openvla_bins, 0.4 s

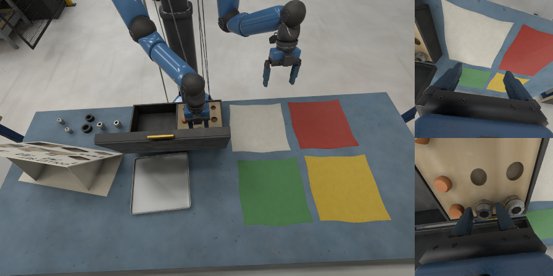R -34 -38 791, 5 61 79, 100 -9 0, 50. L 280 -222 737, 6 73 68, 100 -9 0, 94. Base. Camera 788, -4 -46 -89

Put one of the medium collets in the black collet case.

101 110 103 128 128 128 137 128 128 128 128 128 128 255 128 128 128
